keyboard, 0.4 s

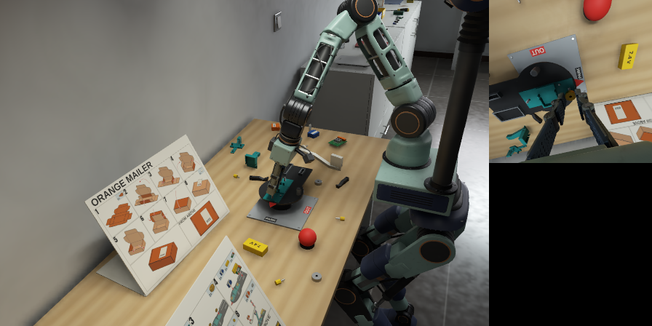R 60 752 1137, -24 96 12, -44 0 -90, 24. Base. Camera 865, -2 50 86, 100 4 0

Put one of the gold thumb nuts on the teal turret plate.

> a1 f7 x24
